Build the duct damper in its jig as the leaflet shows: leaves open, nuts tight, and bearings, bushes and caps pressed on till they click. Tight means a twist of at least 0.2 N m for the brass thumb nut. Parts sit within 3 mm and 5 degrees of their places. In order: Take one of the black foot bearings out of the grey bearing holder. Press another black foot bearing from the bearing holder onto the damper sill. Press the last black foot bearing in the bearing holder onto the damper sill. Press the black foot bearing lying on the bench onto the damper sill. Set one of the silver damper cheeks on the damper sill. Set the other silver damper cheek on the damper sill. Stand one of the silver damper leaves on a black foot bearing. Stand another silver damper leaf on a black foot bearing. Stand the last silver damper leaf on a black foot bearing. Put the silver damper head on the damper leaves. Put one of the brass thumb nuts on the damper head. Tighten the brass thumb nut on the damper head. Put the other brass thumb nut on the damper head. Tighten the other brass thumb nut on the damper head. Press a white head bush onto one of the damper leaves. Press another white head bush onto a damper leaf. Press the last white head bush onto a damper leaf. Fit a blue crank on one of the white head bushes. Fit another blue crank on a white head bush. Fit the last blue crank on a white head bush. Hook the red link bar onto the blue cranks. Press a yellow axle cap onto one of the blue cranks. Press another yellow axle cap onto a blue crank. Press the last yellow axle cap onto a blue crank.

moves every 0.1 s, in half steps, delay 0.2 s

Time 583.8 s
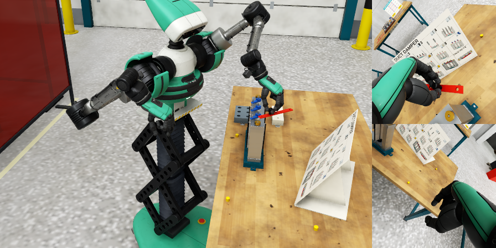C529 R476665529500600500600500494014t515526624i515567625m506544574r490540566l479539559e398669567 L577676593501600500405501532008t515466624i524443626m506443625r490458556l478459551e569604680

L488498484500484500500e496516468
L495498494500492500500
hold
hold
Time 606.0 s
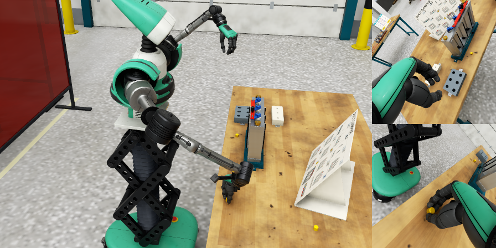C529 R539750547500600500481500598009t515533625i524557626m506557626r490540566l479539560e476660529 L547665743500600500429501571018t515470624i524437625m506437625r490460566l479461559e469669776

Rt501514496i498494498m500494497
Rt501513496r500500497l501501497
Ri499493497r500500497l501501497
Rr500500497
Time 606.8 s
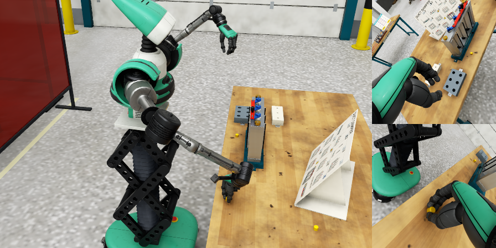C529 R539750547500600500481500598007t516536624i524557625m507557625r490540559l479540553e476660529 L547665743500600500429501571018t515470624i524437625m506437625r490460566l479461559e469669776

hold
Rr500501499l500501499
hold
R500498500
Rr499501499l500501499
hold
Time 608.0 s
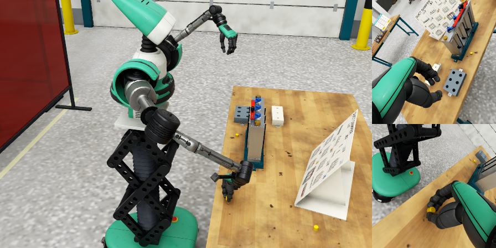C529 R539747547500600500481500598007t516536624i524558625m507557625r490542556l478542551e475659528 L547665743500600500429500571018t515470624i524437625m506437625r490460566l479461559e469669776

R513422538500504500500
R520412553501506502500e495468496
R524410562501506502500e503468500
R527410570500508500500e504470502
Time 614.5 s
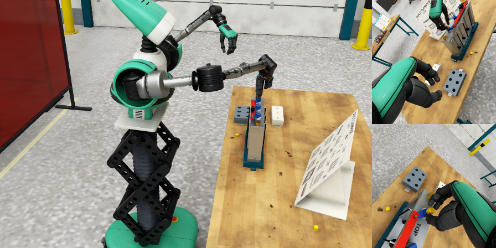C529 R581689664501600503516497599015t515532624i524562625m506562625r490541564l478539558e517638583 L547665743500600500429501571018t515470624i524437625m506437625r490460566l479461559e469669776

R497486500t500505500i500495500m500496500
Rt500504500i500495500m500496500
R500496500t500505500i500494500m500496500
R500500500t500505500i500495500m500496500
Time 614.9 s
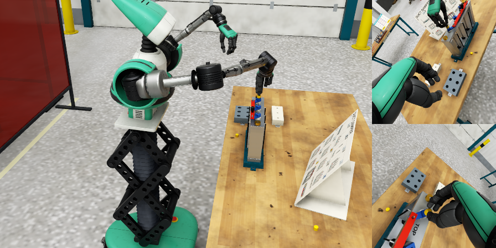C529 R580686664501600503516497599003t515538624i524555626m506556625r490540566l479539560e517637583 L547665743500600500429501571018t515470624i524437625m506437625r490460566l479461559e469669776

R500504500m500496500
R500510500t500503499i499497499m500499500
R500512500t500505498i499497498m500499499r500500498l500501498e498496501
R499516498m500499499r500500497l501500497
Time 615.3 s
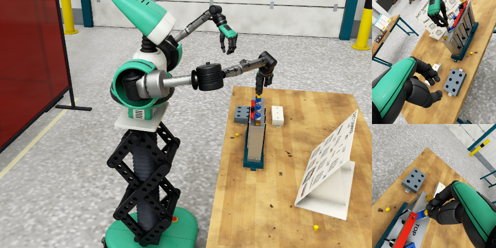C529 R581687664501600503516497599000t515542625i524551626m506552625r490540566l479539560e517638583 L547665743500600500429501571018t515470624i524437625m506437625r490460566l479461559e469669776

R499522498i499498499r500500497l501500497
R499528498t501505499r500500497l500500498
R500530500i499497500m500500501r500501498
R500532500l500501499
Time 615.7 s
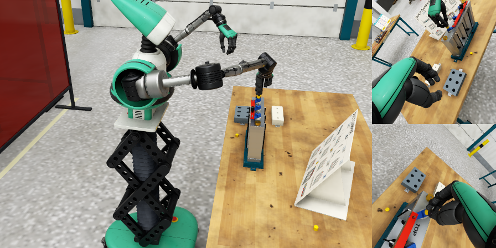C529 R581688664502600503516497599000t515542624i524551625m506551623r490540562l479539556e517637583 L547665743501600500429501571018t515470624i524437625m506437625r490460566l479461559e469669776

R500534500
R500530500t501504499
R500524500t501500500i500503501m500502502r500500502l500500501
R500514500t501496500i501508501m501504502l500500502
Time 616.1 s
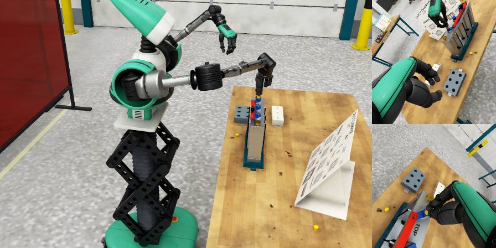C529 R580688664502600503516496599000t514542624i524550626m506551623r490541561l479540555e517637583 L546665743501600500429501571018t515470624i524437625m506437625r490460566l479461559e469669776

R500502500t501495500i500506500m501505502r500500502
R500492500t500494500i500506499m501506502r500500502l500500502
R500486500t500494501i500506499m500506503r500500502
R499486498t500498500i500502499m500502501r500500502
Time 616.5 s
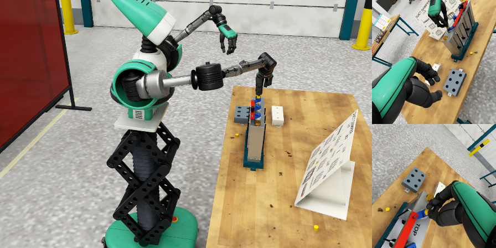C529 R581687664501600503516497599002t515538624i523555626m507555625r490541564l478540558e517637583 L547665743500600500429500571018t515470624i524437625m506437625r490460566l479461559e469669776

Ri500499500l500499501
Rt500501500m500499499
Rl501499501
hold
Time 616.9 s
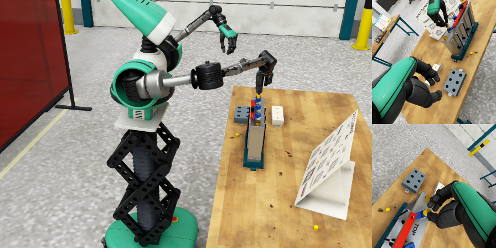C529 R580685664501600503516497599006t515537624i524557625m507557625r490541566l478539559e517636583 L547665743500600500429501571018t515470624i524437625m506437625r490460566l479461559e469669776

hold
R498494497 L500500490500496500500t500503500i499497500m500497500
R494488492500502500500 L502500476500488500500t500504500i499495500m500495500
R486480475500506500500 L506500455500478500500i500496500
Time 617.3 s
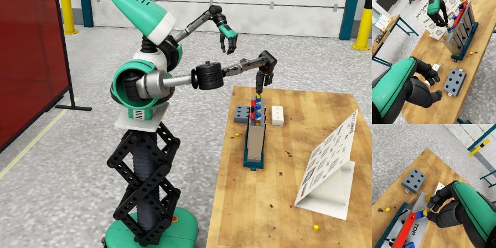C529 R580685664500600503516497599005t515537624i524557625m506556625r490541566l479539560e516636583 L547665742500600500429501570020t515471624i524437625m506436625r490460566l479461559e469669776

R478476457500510500500e478468447 L509500433500470500500
R466468435500514500500 L513498410500460500500
R457464420498516501500 L515498396502452499500
R450466407498520501500e440460407 L514502389502448499500
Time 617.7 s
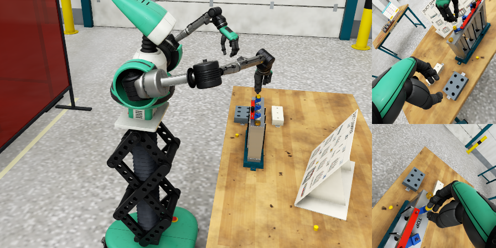C529 R575679653501600502524497597004t515537624i524557625m506556625r490541566l479539560e512630572 L550665726500600500413500549027t515474624i524433625m506432625r490460566l479461559e471665776

R447466402498522501500e430464407 L514506389500446500500
R444466402498522501500e423474411 L516516395500446500500
R444468402500520503500e419482419 L515532404500446500500
R445468401500520503500e415488427 L513550415499446498500
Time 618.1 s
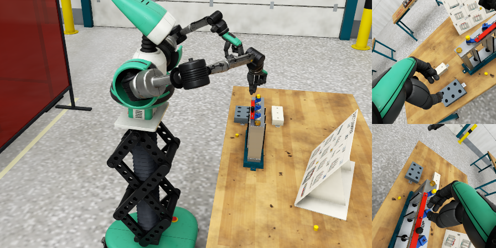C529 R565673635502600502537498593004t515537624i524557625m506556625r490541566l479539560e498623552 L553666706500600501401500517027t515474624i524433625m506432625r490460566l479461559e484649775

R447468402498520501500e411498432 L511566422499446498500e586420448
R445474401498522501500e410508437 L509580428500446500500
R447480400498522501500e409518443 L509584433500446497500
R446488398497520502500e410532447 L511588434499446498500
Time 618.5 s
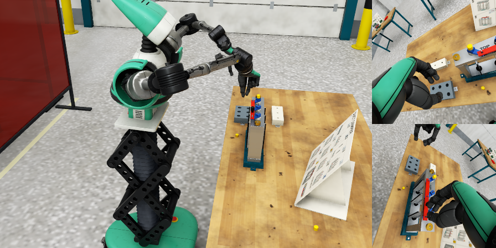C529 R554666614502600502551497586004t515537624i524557625m506556625r490541566l479539560e478623537 L556680689499600501402500478027t515474624i524433625m506432625r490460566l479461559e503632764

R446494398498520504500e410542453 L510586437499448498500
R446496398500522503500 L508574444500456500500
R446498398497522502500 L506558455500466500500
R444500399497522502500 L503540470499476498500
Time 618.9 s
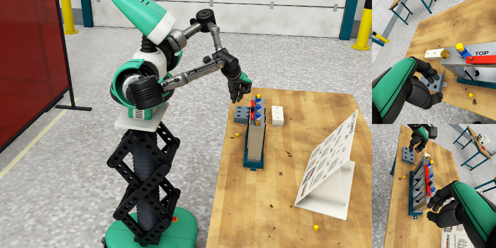C529 R542665592502600502564498577004t515537624i524557625m506556625r490541566l479539560e458632526 L558698675500600500417500444027t515474624i524433625m506432625r490460566l479461559e523626742

R444498399497520502500 L501524484499486498500
R443498398497520502500 L500510493500494500500
R445500397497522502500 L500502497500498500500
R446500395498522501500 L500498500
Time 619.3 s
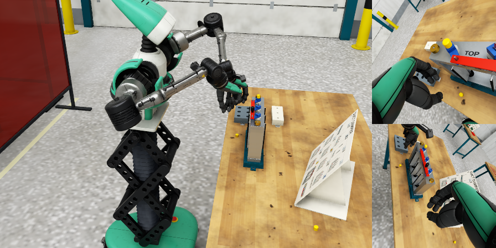C529 R530665570501600501575498566004t515537624i524557625m506556625r490541566l479539560e441648522 L558704671500600500425500434027t515474624i524433625m506432625r490460566l479461559e528628733

R446498395500522503500e451568512
R445498397498522504500e465562514
R447498400497520502500
R454500412497518502500
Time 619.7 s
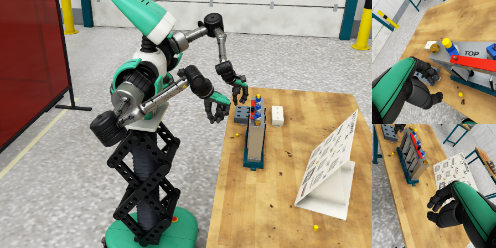C529 R519665548501600501585498552004t515537624i524557625m506556625r490541566l479539560e430663525 L558704670500600500425500434027t515474624i524433625m506432625r490460566l479461559e528629733

R461500429498514504500
R474498449498510504500
R484498469498506501500
R494500485
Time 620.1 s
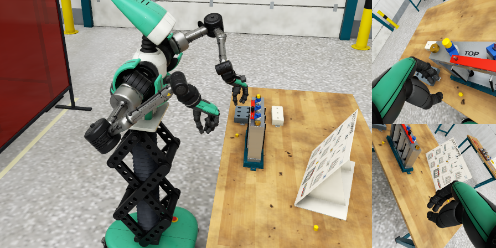C529 R511665533500600500590500543004t515537624i524557625m506556625r490541566l479539560e425669527 L558704670500600500425500434027t515474624i524433625m506432625r490460566l479461559e528629733

hold
hold
hold
Le502510503
Le507536510
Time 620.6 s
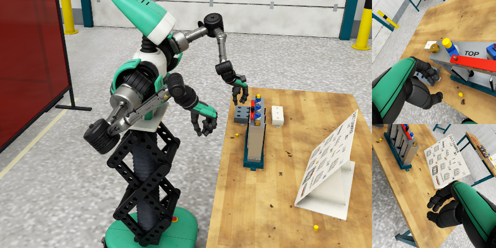C529 R510665531500600500591500542004t515537624i524557625m506556625r490541566l479539560e424669527 L559704670500600500425500434027t515474624i524433625m506432625r490460566l479461559e528629733

L500500500e509552516
Re504506499 Le511556514
Le507556512
Re500500500 Le506554511
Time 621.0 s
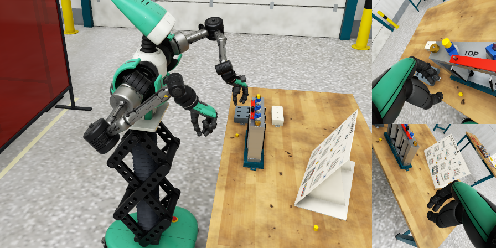C529 R510665531500600500591500542004t515537624i524557625m506556625r490541566l479539560e425669527 L559704670500600500425500434027t515474624i524433625m506432625r490460566l479461559e530638736

Le502536506
hold
hold
hold
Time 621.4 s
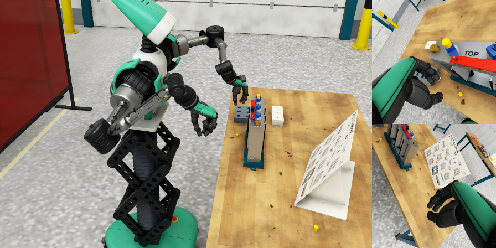C529 R510665531500600500591500542004t515537624i524557625m506556625r490541566l479539560e425669527 L559704671500600500425500434027t515474624i524433625m506432625r490460566l479461559e530645737

hold
L500510500
L500522500e502500496
L500540500e504498492
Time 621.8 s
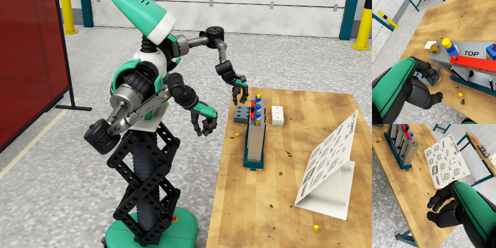C529 R510665531500600500591500542004t515537624i524557625m506556625r490541566l479539560e425669527 L559705671500600500425500434027t515474624i524433625m506432625r490460566l479461559e530646737

L500558500e504508492
Re500498500 L500580500e504528489
L498594501e508538487
L497610502e510550483
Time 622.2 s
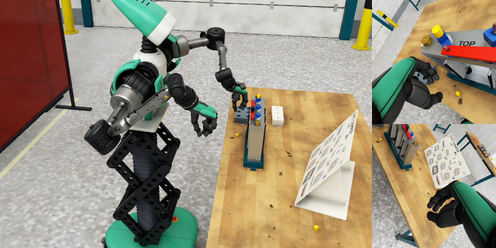C529 R510664531500600500591500542004t515537624i524557625m506556625r490541566l479539560e425668527 L559716670500600500425500434027t515474624i524433625m506432625r490460566l479461559e531647735

L500596500e507542482
L500582500e505538484
L497564500e501540492
L497542500e499530496
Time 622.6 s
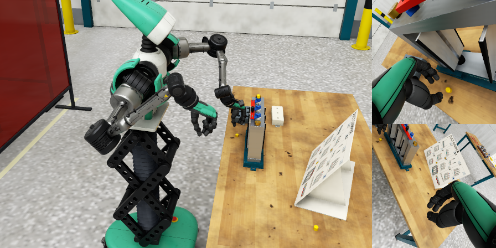C529 R510665531500600500591500542004t515537624i524557625m506556625r490541566l479539560e425669527 L559738671500600500425500434027t515474624i524433625m506432625r490460566l479461559e533657732

R498498501 L500524500e499518498
L500510500
hold
hold
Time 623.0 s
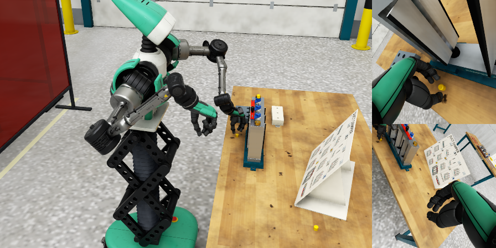C529 R510665531500600500591500542004t515537624i524557625m506556625r490541566l479539560e425670527 L558744670500600500425500434027t515474624i524433625m506432625r490460566l479461559e533662731

hold
L501500502
L504502502
L506506501
L506508501
L504508502
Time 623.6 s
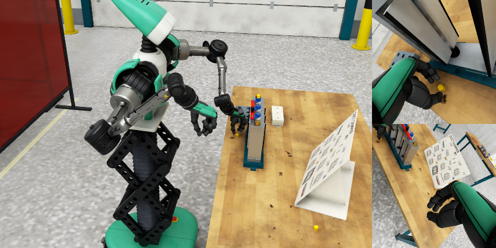C529 R510665531500600500591500542004t515537624i524557625m506556625r490541566l479539560e425670527 L559745671500600500425500434027t515474624i524433625m506432625r490460566l479461559e533662731

L503508500
L500510500
L500510500
L500510500
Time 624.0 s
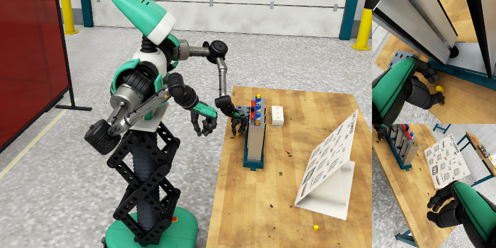C529 R510665531500600500591500542004t515537624i524557625m506556625r490541566l479539560e425670527 L560747671500600500425500434027t515474624i524433625m506432625r490460566l479461559e533663730

L498510501
L498510501
L498510504
L498510504
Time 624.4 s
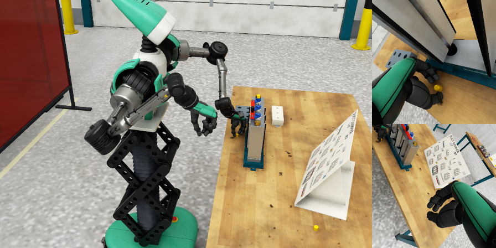C529 R510665531500600500591500542004t515537624i524557625m506556625r490541566l479539560e425670527 L560749671500600500425500434027t515474624i524433625m506432625r490460566l479461559e533664730

L497510502
L500500500
hold
hold
